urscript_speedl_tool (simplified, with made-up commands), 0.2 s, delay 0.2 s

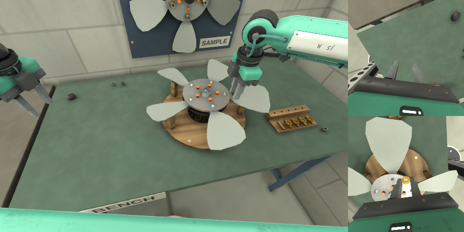R 211 372 416, 0 100 0, 8 0 -100, 23. L -375 327 310, 0 100 0, 30 0 96, 40. Base. Head 3 50. Camera 532, 0 77 64, 100 0 0

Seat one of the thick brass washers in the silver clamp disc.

right: speedl(in_tool([-0.227, -0.048, -0.003, -0.01, 0.02, -0.04]), a=5)
right: rq_move(254)
left: speedl(in_tool([0.000, 0.000, 0.000, 0.00, 0.00, 0.00]), a=5)
left: rq_move(163)
set_base([0.000, 0.000, 0.00])
set_head([0.00, 0.00])
